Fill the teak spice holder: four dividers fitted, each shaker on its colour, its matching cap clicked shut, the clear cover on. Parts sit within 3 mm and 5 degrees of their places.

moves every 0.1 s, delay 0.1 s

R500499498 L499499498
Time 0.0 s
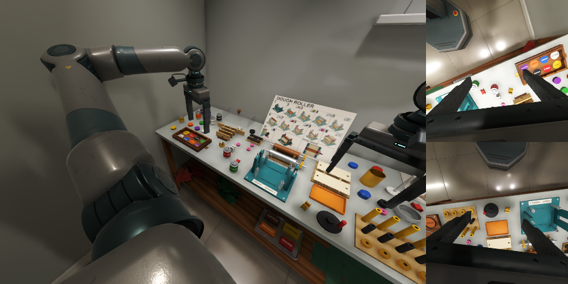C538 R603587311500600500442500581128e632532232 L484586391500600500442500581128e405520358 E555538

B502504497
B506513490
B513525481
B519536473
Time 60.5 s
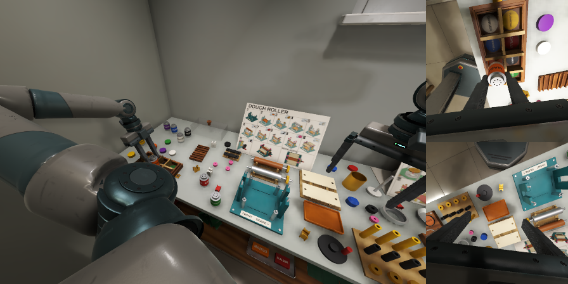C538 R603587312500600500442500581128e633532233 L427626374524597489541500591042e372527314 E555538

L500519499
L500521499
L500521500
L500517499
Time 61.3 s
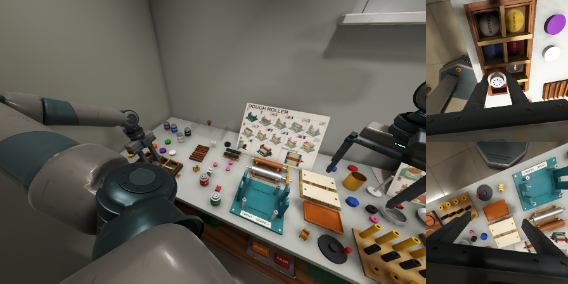C538 R603587312500600500442500581128e633532233 L427637374524597490541500591042e372530317 E555538

hold
hold
L500499499
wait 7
L500499499500500500516
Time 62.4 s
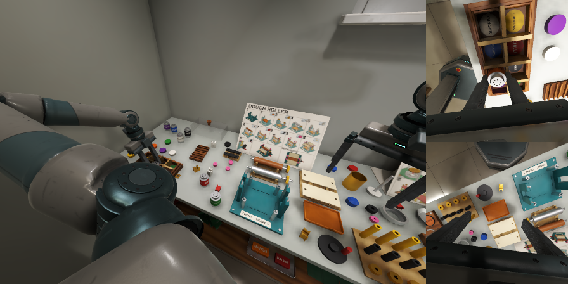C538 R603587312500600500442500581128e633532233 L427637374524597490541500591042e372530317 E555538

hold
hold
hold
L500496498
L500484498
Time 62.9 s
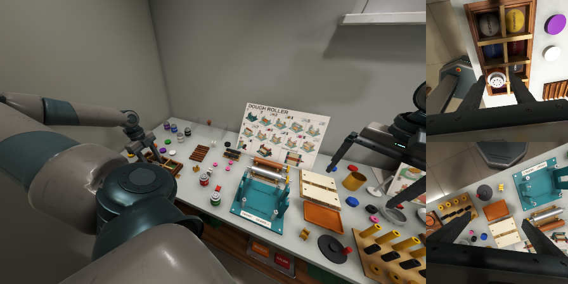C538 R603587312500600500442500581128e633532233 L427637374524597490541500591058e372530317 E555538

L501472501500499500500
L504465510500493500500
L508466520500487500500
L512474531500481500500
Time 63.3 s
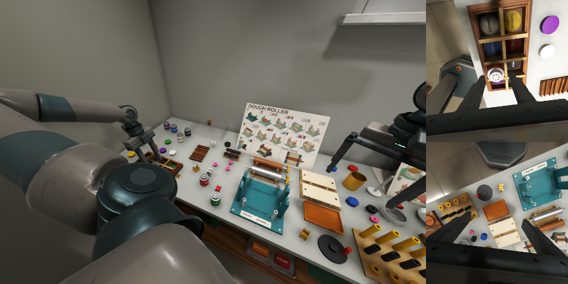C538 R603587312500600500442500581128e633532233 L428630375524597490539500592058e372528316 E555538

L514484540500477500500
L516492545500476499500
L516497547500475499500
L517499547501475500500
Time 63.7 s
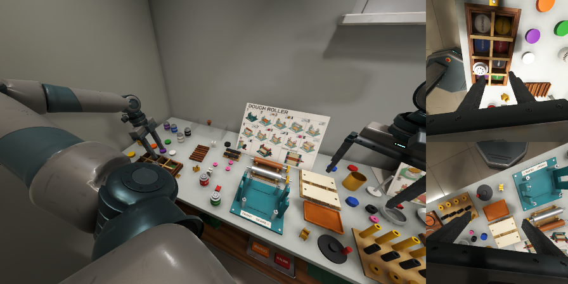C538 R603587312500600500442500581128e632532233 L432624387525597495516500599058e375526322 E555538

L516500546501475500500
L517501546501475500500
L516501547501475500500
L516501547501475500500
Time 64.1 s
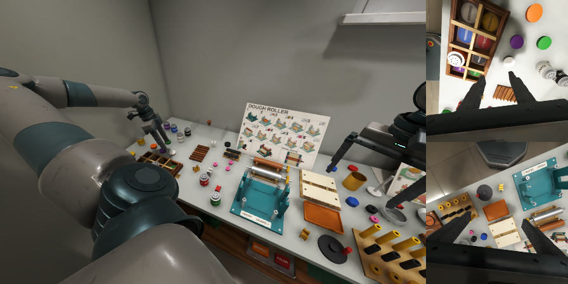C538 R603587312500600500442500581128e632532233 L437624403526597503488500599058e380527332 E555538

L516501547501475500500
L516501547501475500500
L515501547501475500500
L515500547501475500500
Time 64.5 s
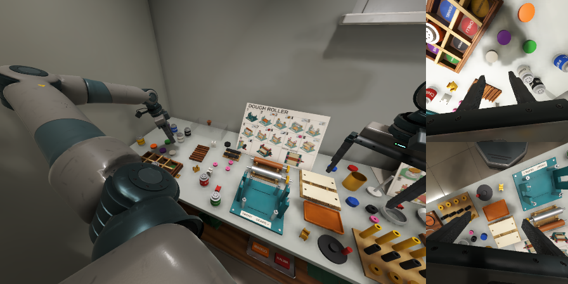C538 R603587311500600500442500581128e632532232 L442625418524597510461500592058e386529342 E555538

L515500546501475500500
L516501546501475500500
L515501546501475500500
L515501546501475500500
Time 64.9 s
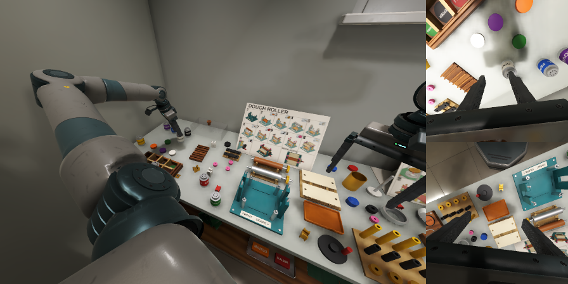C538 R603587311500600500442500581128e632532232 L447625434520597516436500577058e394534352 E555538

L515501546501476500500
L515501545501476500500
L514502542501477500500
L511505534501482500500
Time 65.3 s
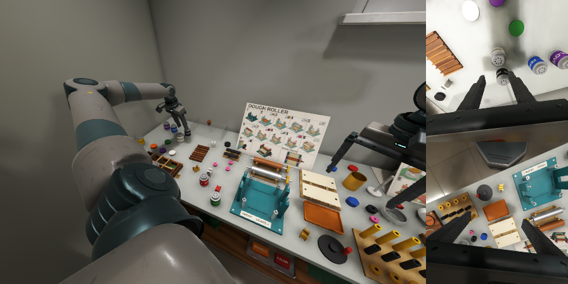C538 R603587311500600500442500581128e632532232 L452626450515597521418500557058e402542362 E555538

L508507524501488501500
L504505513501493501500
hold
L500499501
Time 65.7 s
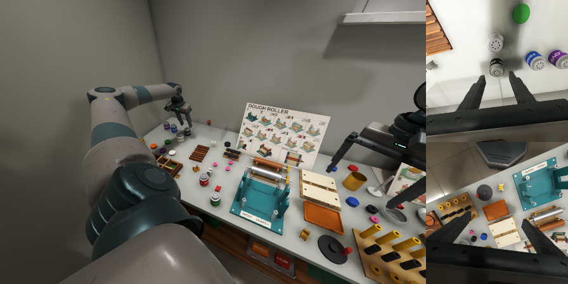C538 R603587311500600500442500581128e632532232 L455628459511597523409500542058e409550368 E555538

hold
hold
L500500499
L500506499500501499500
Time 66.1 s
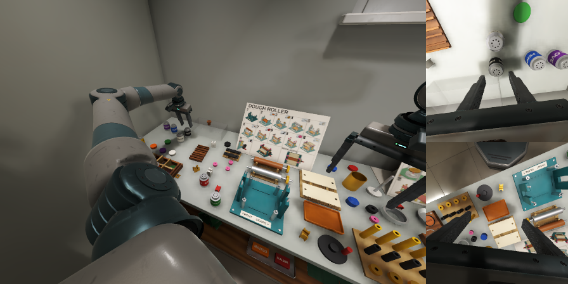C538 R603587311500600500442500581128e632532232 L455629460510597524409500541058e410550368 E555538

L501514499
L500521499
L500524499
L500521499
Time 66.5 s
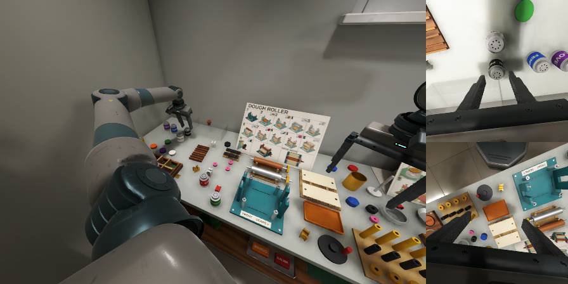C538 R603587311500600500442500581128e632532232 L456634460511597523409500542058e410551369 E555538

L500516499
L500509498
hold
hold
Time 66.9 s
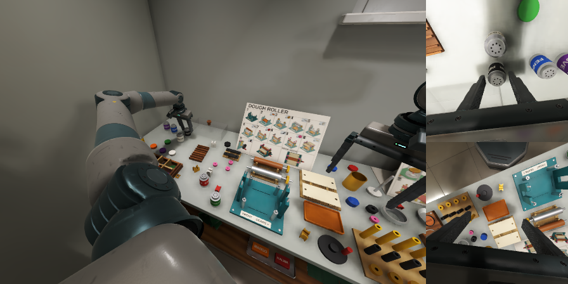C538 R603587311500600500442500581128e632532232 L456639460511597523409500542058e411553370 E555538

hold
hold
L499498499500501500460
L499498499500501500460
L500498499500500500460
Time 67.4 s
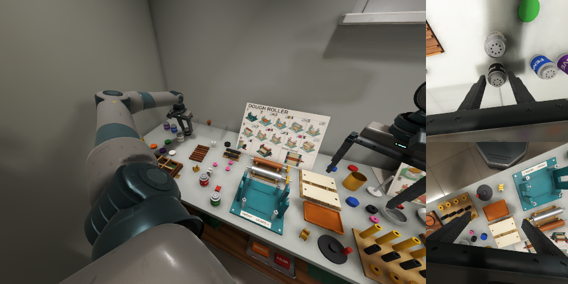C538 R603587311500600500442500581128e632532232 L455639460511597523409500542043e411553370 E555538

L500498499500500500490
L500491499500500500490
L500478498501500500490
L499461497
L498447494
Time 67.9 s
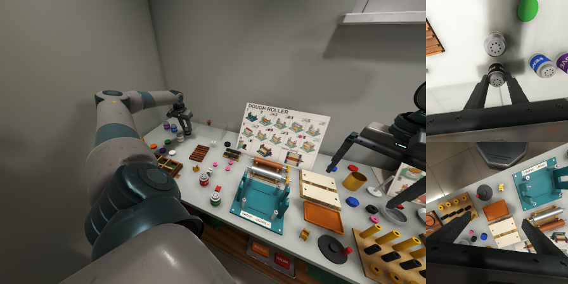C538 R603587311500600500442500581128e632532232 L456637460511597523409500542042e411553369 E555538

L495444483500500500500
L490451466e475475480
L484464451e466465469
L480478439e462461461
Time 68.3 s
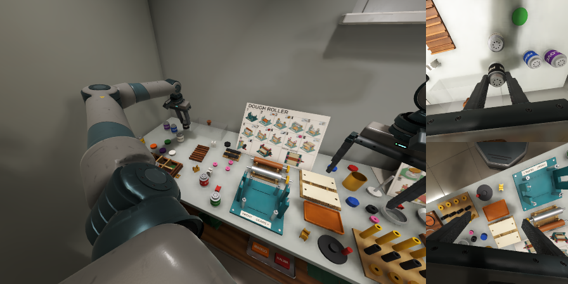C538 R603587311500600500442500581128e632532232 L454621456511596524409500542042e405546365 E555538

L478489432
L478495429
L478498429
L478499429
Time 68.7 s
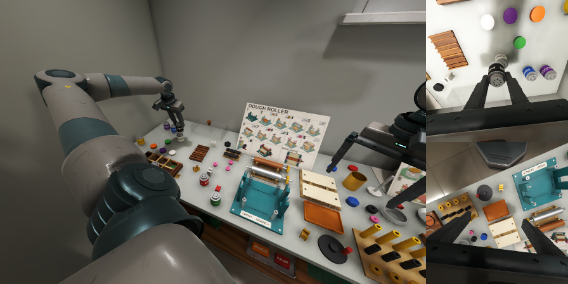C538 R603586311500600500442500581128e632532232 L448616436511596525409499542042e393532351 E555538

L478500429
L478500428
L478500429e478477449
L478501430e480480448
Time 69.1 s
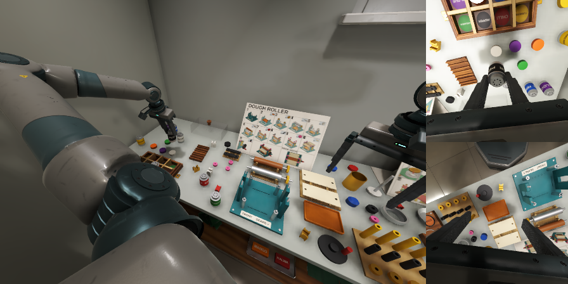C538 R603586311500600500442500581128e632532232 L441616414511596525409499542042e384521334 E555538

L480506436e483485453
L483513445e488490464
L489518460e493496479
L494522477e497503495
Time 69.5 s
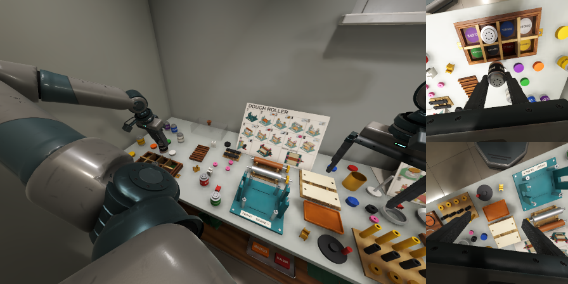C538 R603587312500600500442500581128e632532233 L434618393511596524409500542042e378515318 E555538

L497519490e499506504
L499512496
hold
hold
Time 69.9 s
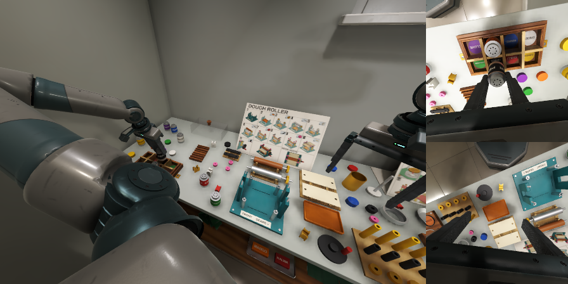C538 R603587312500600500442500581128e632532233 L433624388511597523409500542042e377516316 E555538

hold
hold
L500506499
L500512499500499500500
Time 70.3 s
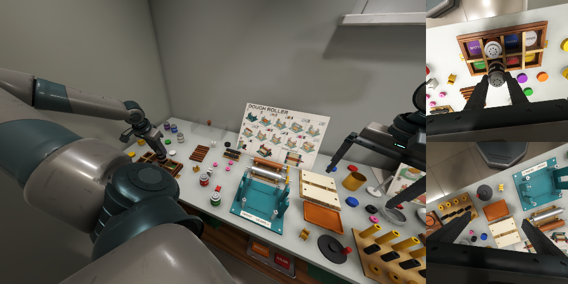C538 R603587312500600500442500581128e632532233 L433625388511597524409500542042e377516317 E555538

L500519499
L500521499
L500522498
L500521498
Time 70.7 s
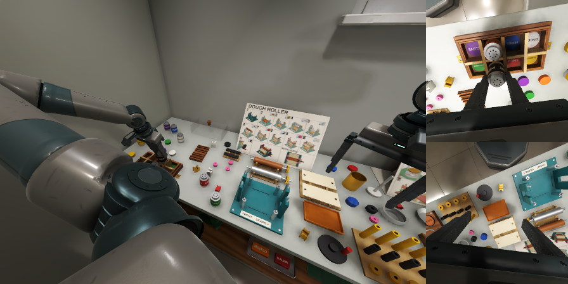C538 R603587312500600500442500581128e632532233 L433630388511597523409500541042e377518319 E555538

L500517498
L500512499
hold
hold
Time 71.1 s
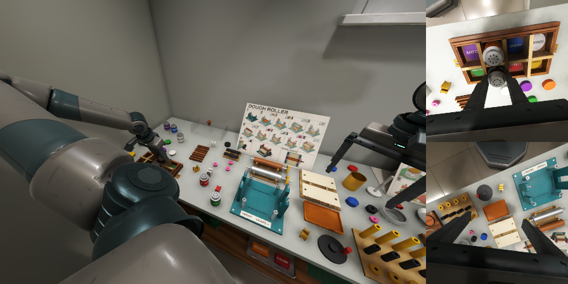C538 R603587312500600500442500581128e633532233 L433637388511597524409500541042e378521323 E555538

L500500498
hold
hold
hold
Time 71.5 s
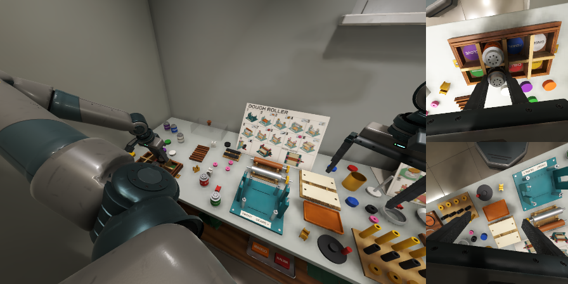C538 R603587312500600500442500581128e632532233 L433637388511596524409500541042e378521323 E555538

L500500498500500500516
hold
hold
L500499499
L500492499e499500497
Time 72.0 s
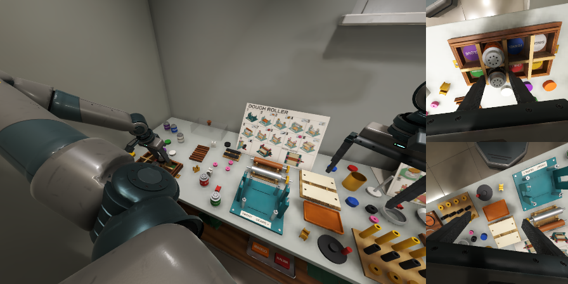C538 R603587312500600500442500581128e632532233 L433638388511597524409500541058e378521323 E555538

L500480499e499494492
L495468503500498500500e499489487
L486462511500493500500e499486486
L475466522500488500500e500489491
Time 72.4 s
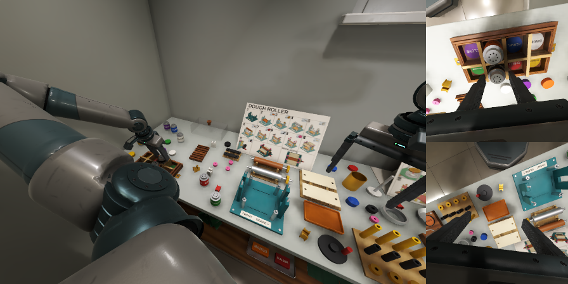C538 R603587312500600500442500581128e632532233 L433632388511597524409500541058e377519320 E555538

L464477533500483500500e501496499
L456488540500481500500e502503507
L452496544500479500500e503508513
L451500545501479500500
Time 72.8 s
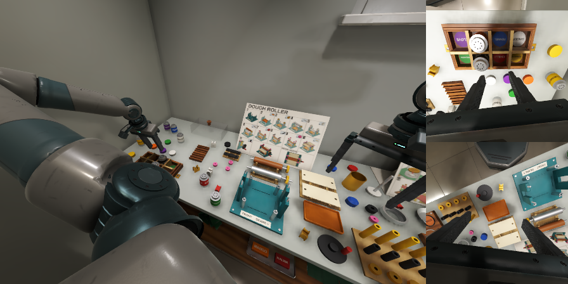C538 R603587312500600500442500581128e632532233 L423624398507597525403500526058e377517319 E555538

L450501545501478500500
L450501545501478501500
L450502545501478501500
L450502545501479501500
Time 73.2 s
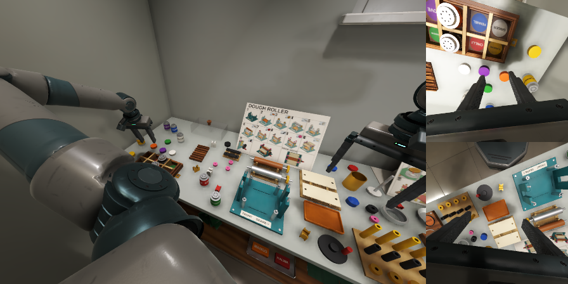C538 R603586312500600500442500581128e633532233 L407624412501597526400501501058e379520324 E555538

L451502544501479501500
L455502541501481501500
L460503535500483501500
L468504528501486501500
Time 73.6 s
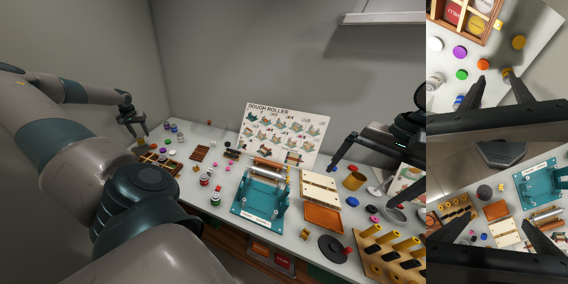C538 R603586311500600500442500581128e633532232 L391626427495597525402500478058e382525333 E555538

L476506521501490501500
L484505513
hold
hold
